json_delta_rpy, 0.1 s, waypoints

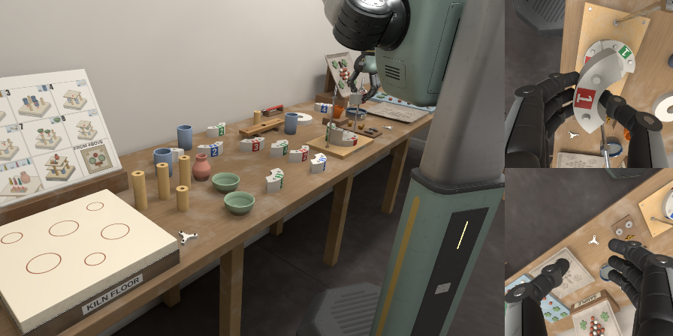R 502 -370 352, 0 0 -100, 0 100 0, 49, tips 0 -35 144, 23 33 146, 0 33 146, -23 33 146. L 423 -49 217, 0 1 -100, 79 61 0, 26, tips 0 21 144, 23 -19 146, 0 -23 146, -23 -20 145. Base. Camera -717 753 536, 85 -29 -44, -30 -95 5

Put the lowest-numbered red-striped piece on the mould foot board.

{"right": {"position": {"x": -0.2, "y": 0.5, "z": 0.2}, "rotation": {"roll": -0.1, "pitch": -0.1, "yaw": 0.0}, "grip": 0.40, "thumb": {"thumb_x": 0.0, "thumb_y": -0.1, "thumb_z": 0.7}, "index": {"index_x": 0.0, "index_y": -0.2, "index_z": 0.3}, "middle": {"middle_x": 0.0, "middle_y": -0.2, "middle_z": 0.3}, "ring": {"ring_x": 0.0, "ring_y": -0.2, "ring_z": 0.3}}, "left": {"position": {"x": -0.9, "y": -0.2, "z": -45.2}, "rotation": {"roll": -0.8, "pitch": 0.3, "yaw": 0.1}, "grip": 0.09, "thumb": {"thumb_x": 0.0, "thumb_y": -23.1, "thumb_z": -9.9}, "index": {"index_x": 0.0, "index_y": 11.5, "index_z": -4.2}, "middle": {"middle_x": 0.0, "middle_y": 17.5, "middle_z": -5.8}, "ring": {"ring_x": 0.0, "ring_y": 10.7, "ring_z": -3.8}}, "base": {"forward": -0.1, "left": -0.4, "turn_left": 0.0}}
